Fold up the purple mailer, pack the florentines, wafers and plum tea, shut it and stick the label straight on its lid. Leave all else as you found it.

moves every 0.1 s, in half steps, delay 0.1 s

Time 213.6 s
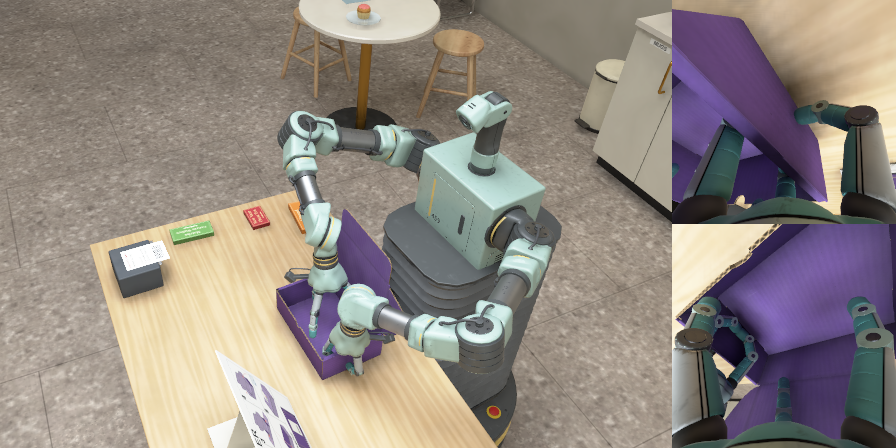C541 R510812514513596475554514583142t500418647i571541647m429540647e488733594 L518828492493599512545513412004t500521632i501500633m492499632e580753448

R511488480480500489500
R511488480480500489500
R512490477480500489500
R513492474480500489500
R516494468481500490500
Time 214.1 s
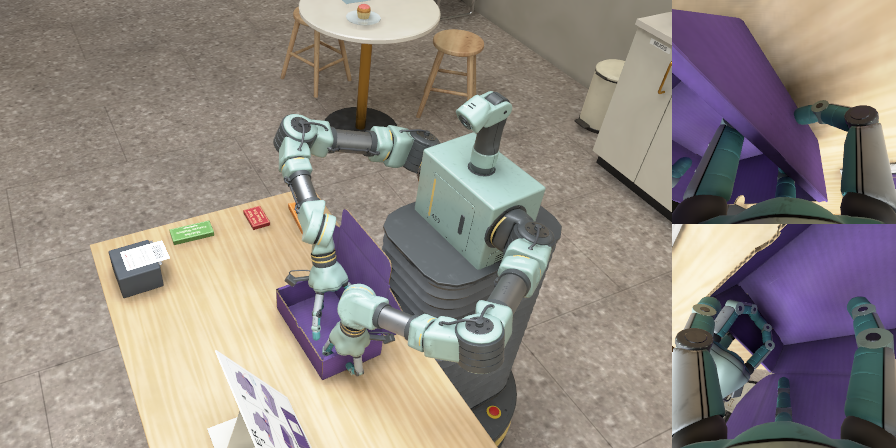C541 R513810508521590461555522580142t500418647i571541647m429540647e485738597 L518828492493599512545513412004t500520632i501500633m492499632e580753448

R521498460482500492500
R527506450487500494500
R528512449
R521510465
R513504483
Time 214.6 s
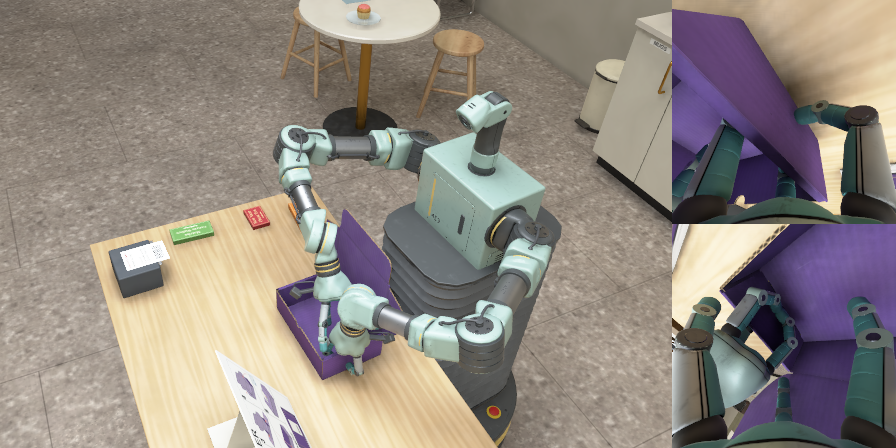C541 R518812499524586455556525579142t500418647i571541647m429540647e486743592 L518828492493599512545514412004t500520632i501500633m492499632e580753448

hold
hold
R501498502498500501500
hold
hold
R498506504
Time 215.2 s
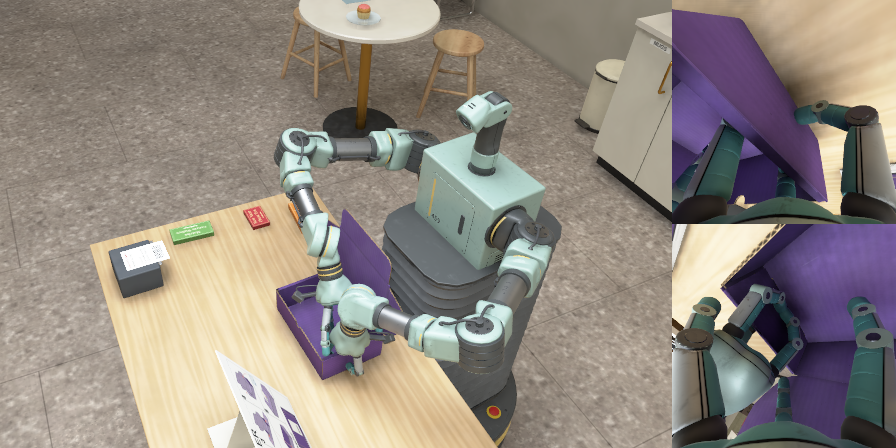C541 R518812499524586454556526578142t500418647i571541647m429540647e486744591 L518828492493599512546513412004t500520632i501500633m492499632e580753448

R495514507
R495520507
R497520506
R500520504
R500522504
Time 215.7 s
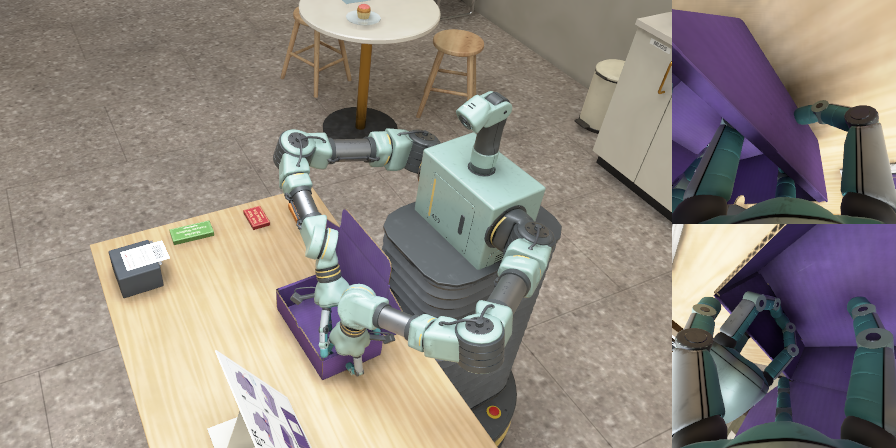C541 R517815499524586454556526578142t500418647i571541647m429540647e485746592 L518828492493599512546513412004t500520632i501500633m492499632e580753448

R500522504
R500524504t500501500m502501500
R502524503m504502501
R502522503t500503501m506502502
R504522502m508501503
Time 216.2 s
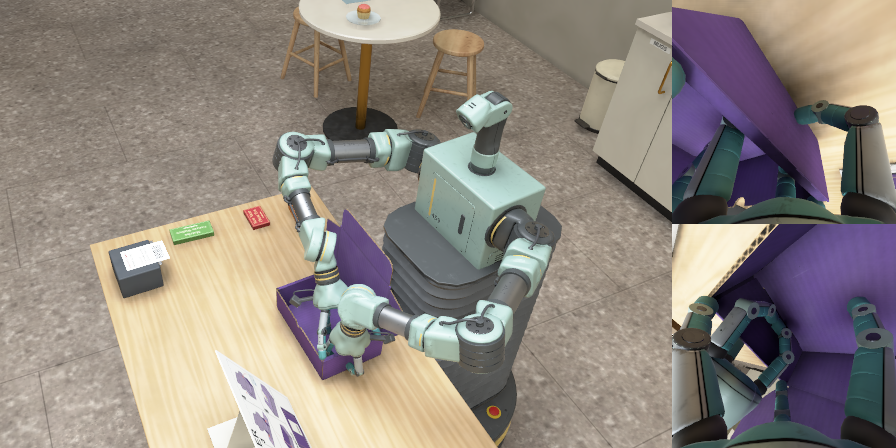C541 R516817500525584452557527578142t500416646i571541647m423540644e484748593 L518828492493599512546513412004t500521632i501500633m492500632e580753448

Rt500504501m509501503
Rm511501504
Rt500505502m512502504
Rt500506502i500500499m513502504
R504518500t500507503m514502505
R504506500m515502505
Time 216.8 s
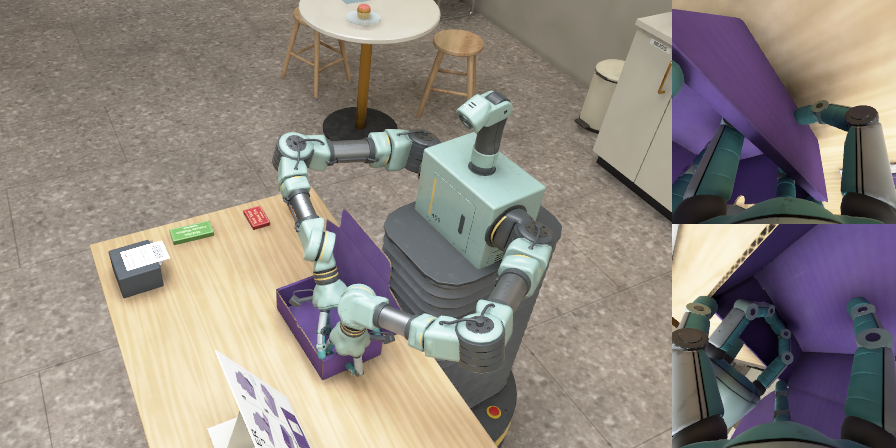C541 R516817500525584452557528578142t500415645i571541647m423539644e484749594 L518828492493599512546513412004t500520632i501500633m492499632e580753448

R504492500t500507503m516502506
R505472501t500507503m517503505
R505458504t500506503m516502505
R504460502
Rt500497499m495498499
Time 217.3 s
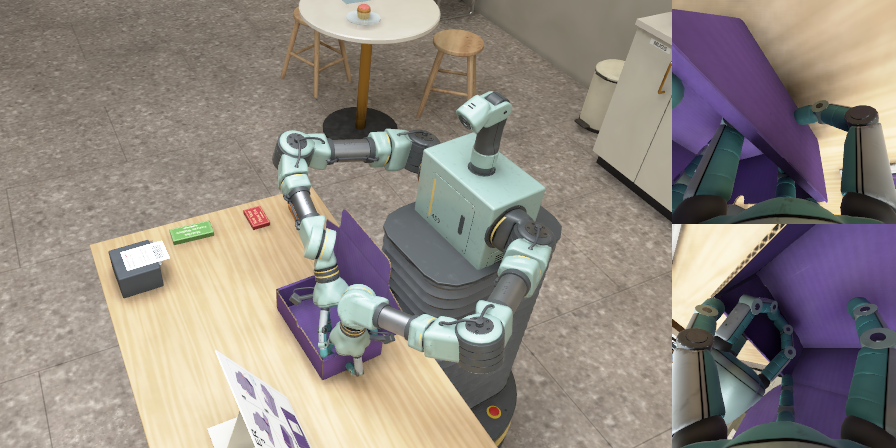C541 R517813500525585454557526578140t500423649i571541646m439543650e485744593 L518828492494599512546513412004t500520632i501500633m492499632e580753448

Rt500496498m490498497
Rt500496498m490498497
Rm494500498
Rm497500499
hold
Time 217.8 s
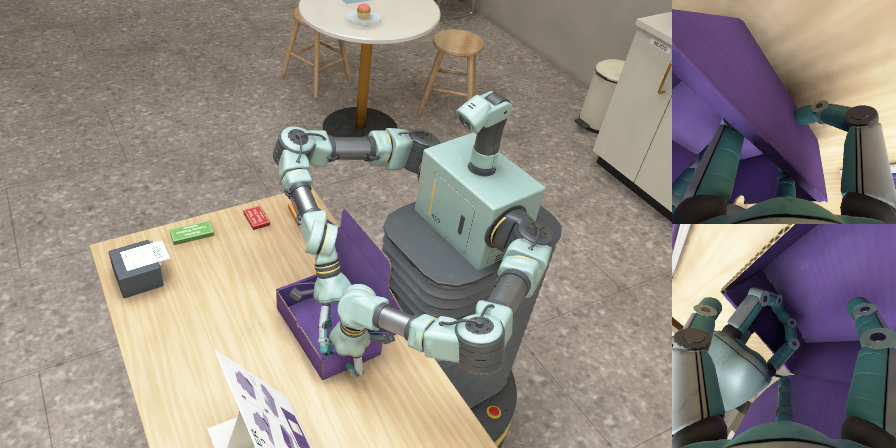C541 R516811500524586454556526578142t500418647i571541646m429541647e485744593 L518828492493599512546513412004t500520632i501500633m492499632e580753448

hold
R499498503
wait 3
R494480513 Lt500485490i480511479m521509481
R482462524 Lt500495497i492504494m508504495
R463444544 Lt500501500i500500501m500500501
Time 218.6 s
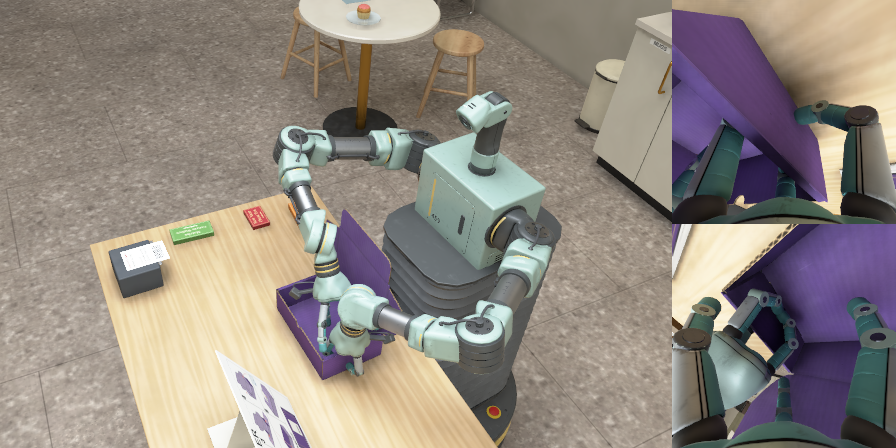C541 R515809502524586454556526578142t500418647i571541646m429541647e485742596 L518828492493599512546513412004t500521632i501500633m491499632e580753448

R449440560502502499500 Lt500502500i501499500m499499500
R436448574509510499500e495466572 Lt500504500i502499499m498498500
R432458583516520500500 L501494502t500505500i503498498m497498499
R428468588522528499500 L503474501t500510500i516491499m489492499
R429470589525532499500 L503448498t500512504i523487500m483487500
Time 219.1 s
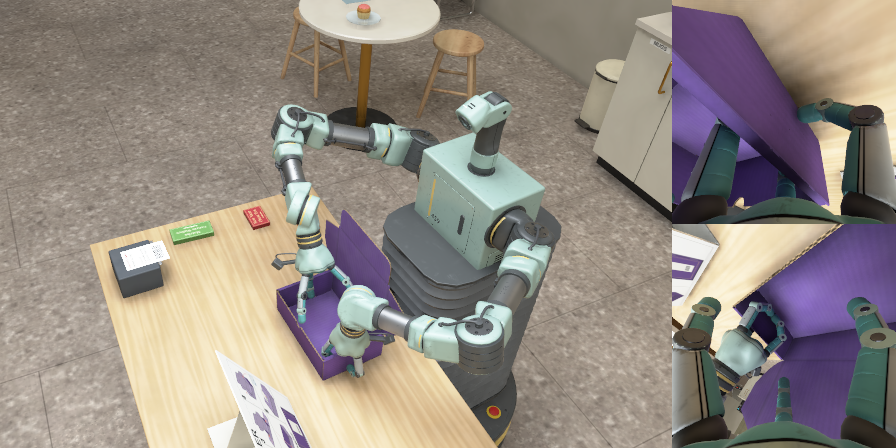C541 R501799517520589458564520574142t500418647i571541646m429541647e484735611 L519828491494599512546514412016t500527632i507496632m487496633e580753448

R426472589527532498500 L503420498t500516512i528484510m478484510
R427472590527532498500 L503402501t500522513i527484514m477485514
R426472589527532498500 L501394502t500521509i519488510m483489510
R426472589525532499500 L501400502500502500500t500511503i513492505m488492505
R426472589525532499500 L500426496499514503500t500501501
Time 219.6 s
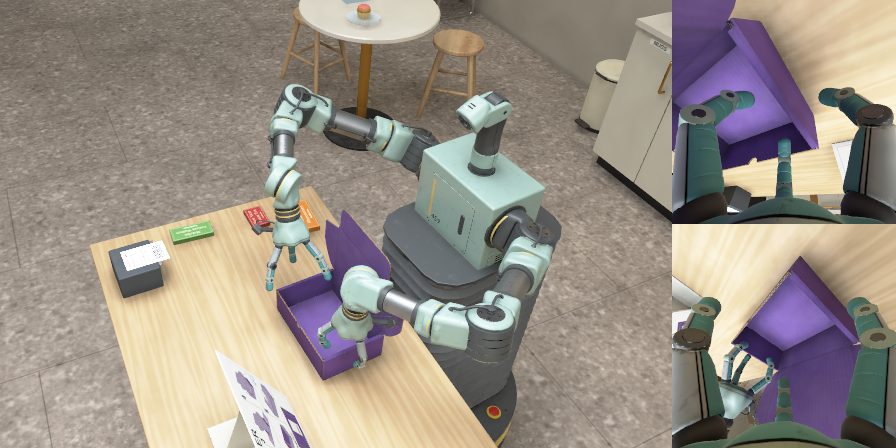C541 R484793536513595472580507559142t500418647i571541646m429541647e486728622 L519809491493599512546514412085t500555647i542476646m458476646e583742448

R431474584525532499500 L498454489499530505500t500496500
R452480558518522499500 L497476483499542505500t500498500
R478488529 L498482480498546508500e505486501
R495496507 L498484480498546508500
L498482480498546508500
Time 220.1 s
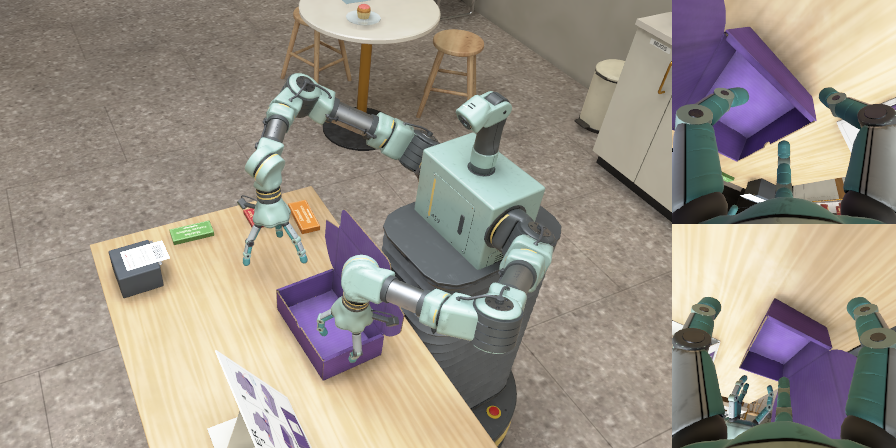C541 R475790547510598481588500547142t500418647i571541646m429541647e488724626 L518802488492599513519514403088t500552647i545474647m455474646e586737449

L499484482498546508500
L498482480498546508500
L497482483498546508500
L496482481498546508500
L497482483496546509500
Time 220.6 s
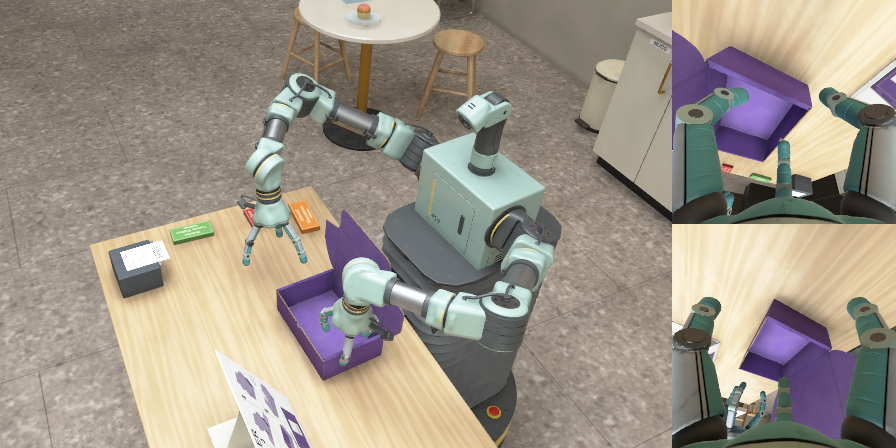C541 R475790547510598481588500547142t500418647i571541646m429541647e488724626 L517798483491599515480513403088t500552647i545474647m455474646e587736448

L499484482496546509500
L499482482498546508500
L498482480498546508500
L496482481498546508500
L496482481498546508500
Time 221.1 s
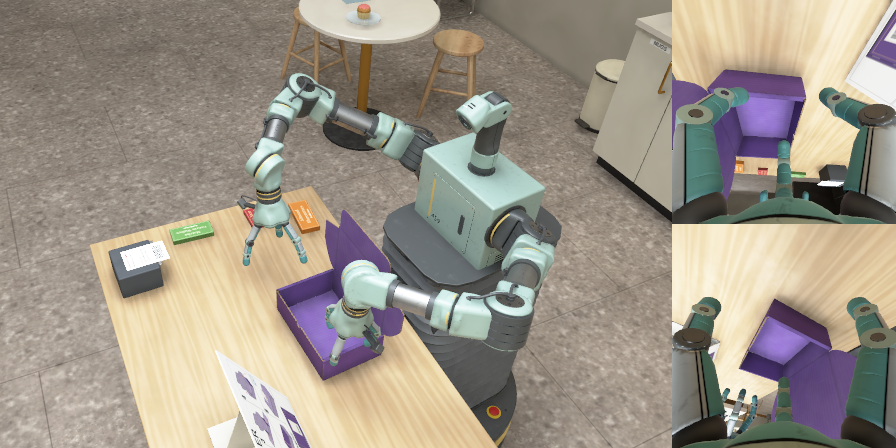C541 R475790547510598481588500547142t500418647i571541646m429541647e488724626 L516795479490598516451509413088t500552647i545474647m455474646e589735448

L497482483498546508500
L497482483498546508500
L499482482496546509500
L499484482496546509500
L498484480496546509500
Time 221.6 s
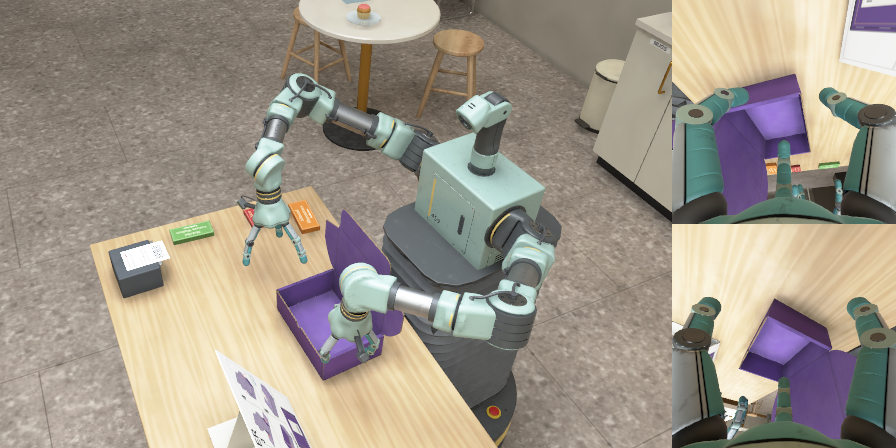C541 R475790547510598481588500547142t500418647i571541646m429541647e488724626 L515792475490598517424503435088t500552647i545474647m455474646e590734448

L497484483497544506500
L498486489499530505500
L501492497499516503500
hold
hold
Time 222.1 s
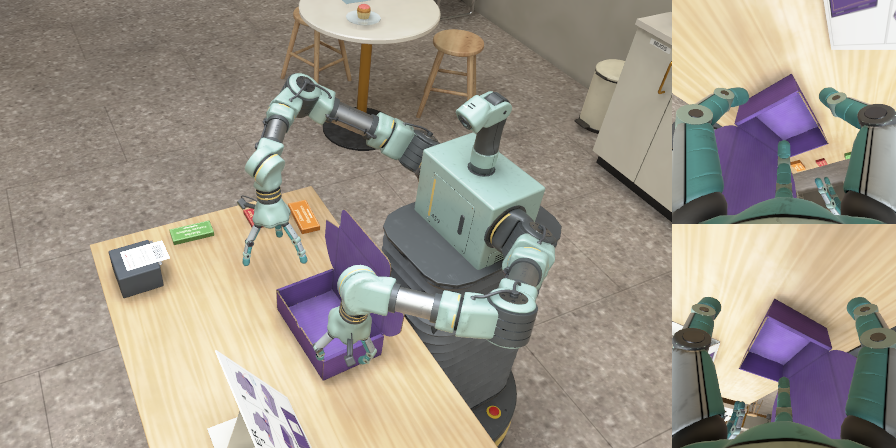C541 R475790547510598481588500547142t500418647i571541646m429541647e488724626 L515790473490598519412500452088t500552647i545474647m455474646e590733448

hold
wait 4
R503492501e502490492 L503492501
R503480501e502478492 L503480501e495482503
R503462501e502462492 L503462501e495464503
R504446502e499454494 L504444502e493450504
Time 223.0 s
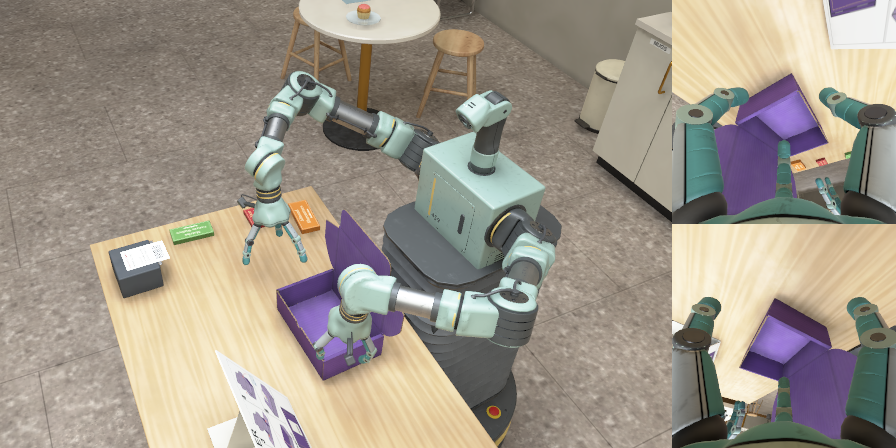C541 R475786547510598481588500547142t500418647i571541646m429541647e488721626 L515786473490598519412500452088t500552647i545474647m455474646e590730448

R502436503e499448494 L504436502e493444504
R501438502e499448494 L502438503e493446504
R501446502e498452492 L501446502e492452502
R503462501e495460491 L501462502e491460501
hold
